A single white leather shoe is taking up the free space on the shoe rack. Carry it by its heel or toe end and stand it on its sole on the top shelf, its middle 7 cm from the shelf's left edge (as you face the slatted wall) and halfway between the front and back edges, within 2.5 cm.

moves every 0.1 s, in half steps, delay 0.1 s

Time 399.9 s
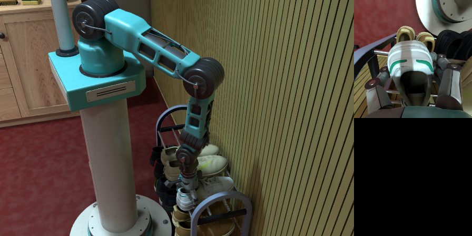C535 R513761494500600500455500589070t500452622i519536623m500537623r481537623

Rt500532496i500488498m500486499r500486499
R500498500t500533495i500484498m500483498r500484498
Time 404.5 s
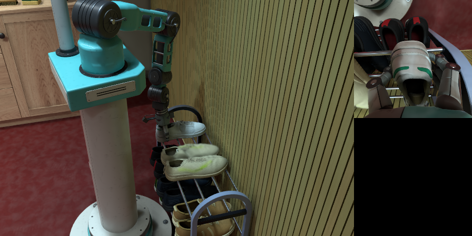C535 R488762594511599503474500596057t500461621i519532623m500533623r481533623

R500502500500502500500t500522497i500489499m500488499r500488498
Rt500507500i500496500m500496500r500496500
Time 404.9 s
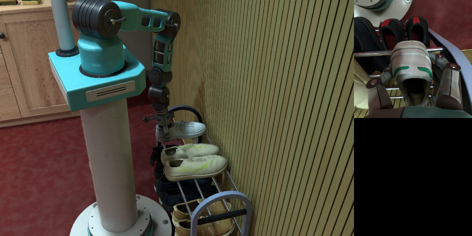C535 R488762594510599503474500597060t500459621i519533623m500534623r481534624

Ri500501500m500501500r500501500
Rt500501500
Rt500499500i500502500m500502500r500502500
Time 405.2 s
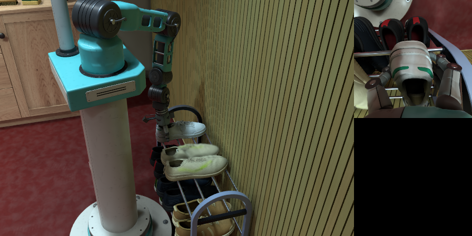C535 R488762594510599503474500597064t500457621i519536623m500536623r481536624

R499500498t500495500i500508500m500508500r500508499
R499490498t500492500i500513500m500512500r500512499
R500472500
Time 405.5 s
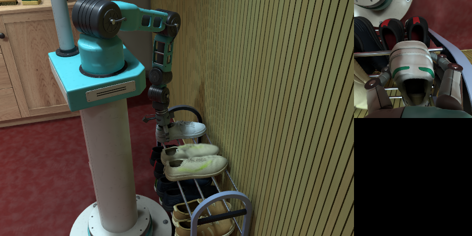C535 R488762593510599503474500597070t500455621i519539623m500540623r481539623

R500448500t500497500i500505500m500505500r500505500
R498428501t500501500m500501500
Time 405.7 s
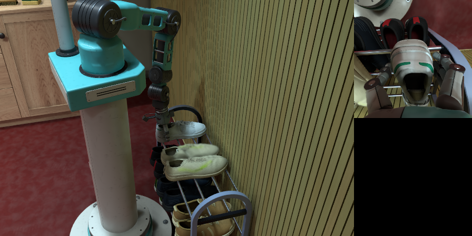C535 R488757594510599503474500597081t500451621i519547623m500547623r481546623

R491412499m500499500r500499500
R482404494i500499500
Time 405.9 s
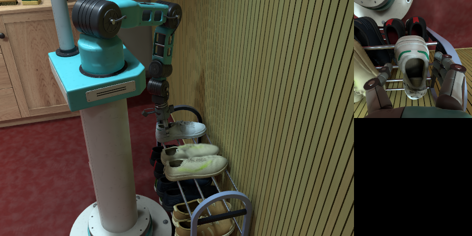C535 R488751594510599503474500597081t500451621i519547623m500547623r481547623

R473414492
R466430491m500499500
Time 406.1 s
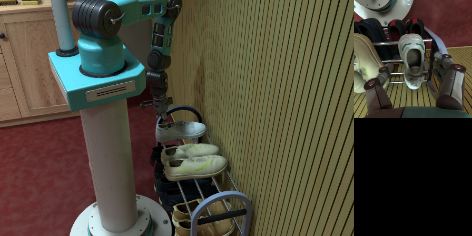C535 R485738593510599503474500597079t500453621i519547623m500547623r481546623

R471450493
R481470495
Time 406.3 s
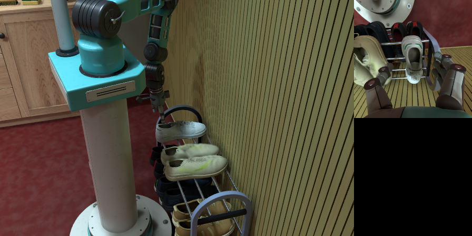C535 R481731592510599503474500597079t500452621i519546623m500546623r481546623

R490486498
hold
